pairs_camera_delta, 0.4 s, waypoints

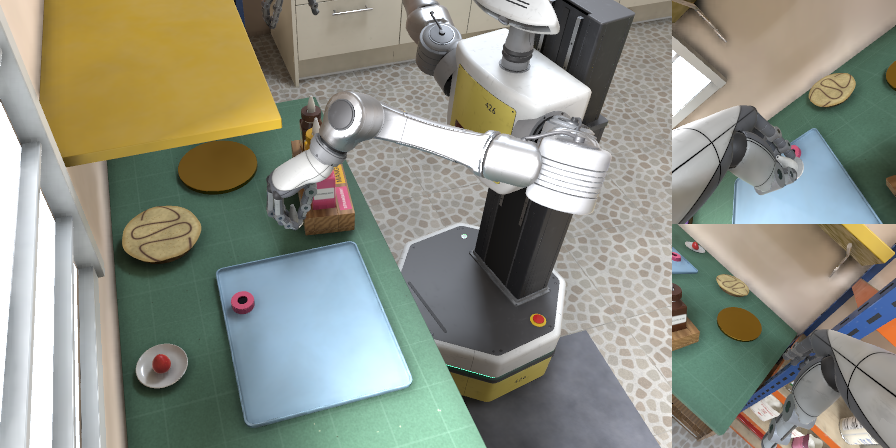R -103 -513 1561, 1 70 71, -90 32 -31, 104, tips 9 -10 133, 25 112 135, 7 113 135, -11 113 131. L -79 -18 1159, 0 71 71, 95 -21 21, 9, tips 16 -35 134, 25 -61 136, 6 -59 136, -11 -54 132. Base. Camera 1815, 0 -70 -71

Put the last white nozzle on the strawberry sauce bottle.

R: position x=+0 y=+0 z=+0 | L: position x=+29 y=-96 z=+58 rotation rx=+0.3 ry=+3.9 rz=+3.4 grip=-9 thumb thumb_x=+0 thumb_y=-7 thumb_z=-1 index index_x=-1 index_y=+7 index_z=-2 middle middle_x=+0 middle_y=+1 middle_z=+0 | base forward=+0 left=+0 turn_left=+0.0
